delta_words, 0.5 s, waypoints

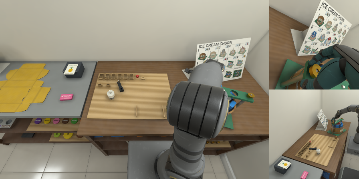R 348 493 429, 0 100 1, 64 -1 77, 38, tips 14 16 105, 20 63 105, 7 72 107. Base. Head 0 52. Camera 1543, 0 79 61, 100 0 0

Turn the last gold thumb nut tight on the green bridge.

R right 34 down 3 away 19 tipaway 0 close 6t500500500i500499500m498490499 B500500499 E499500
